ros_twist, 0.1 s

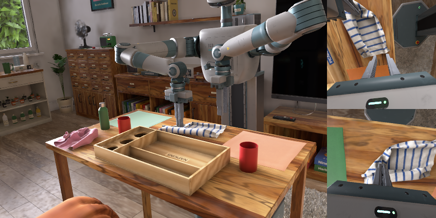R 483 -57 21, 0 0 -100, 4 100 0, 2. L 403 127 92, 0 0 -100, -100 -2 0, 35. Base. Camera 1450 696 460, -72 -63 -28, -65 76 -6

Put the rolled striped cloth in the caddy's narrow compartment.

right_twist: {linear: {x: -0.015, y: -0.018, z: 0.064}, angular: {x: -0.04, y: -0.01, z: -0.36}}
right_gripper: {position: 0.003}
left_twist: {linear: {x: 0.000, y: 0.000, z: 0.000}, angular: {x: 0.00, y: 0.00, z: 0.00}}
left_gripper: {position: 0.035}
cmd_vel: {linear: {x: 0.000, y: 0.000}, angular: {z: 0.00}}
